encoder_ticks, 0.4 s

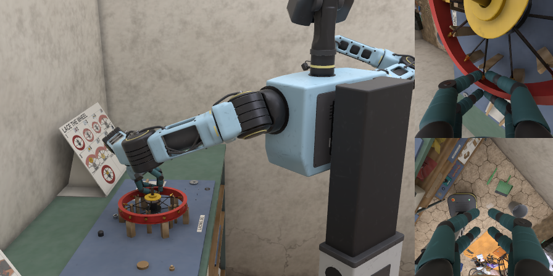R joints 112 88 -85 127 -72 111 -48, 332 -340 333, 0 0 -100, 1 -100 0, 13, tips 19 -14 131, 19 15 131, -19 15 131, -19 -14 131. L joints 59 49 -68 67 -74 80 74, 518 249 86, -12 -54 -84, 41 74 -53, 3, tips 18 9 130, 19 -10 130, -19 -8 130, -19 7 130. Torso joints 754. Base. Camera -687 904 683, 77 -56 -30, -59 -81 -2
3324,3052,1079,3495,1225,3307,1501,13,19,-14,131,19,15,131,-19,15,131,-19,-14,131,2719,2601,1280,2813,1204,2961,2890,3,18,9,130,19,-10,130,-19,-8,130,-19,7,130,754,0,0,2048

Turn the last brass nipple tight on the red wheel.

3324,3053,1079,3496,1225,3307,1501,13,19,-14,131,19,14,131,-19,14,130,-19,-14,131,2724,2634,1270,2892,1161,2931,2915,7,18,10,130,19,-13,130,-19,-11,129,-19,10,130,754,0,0,2048
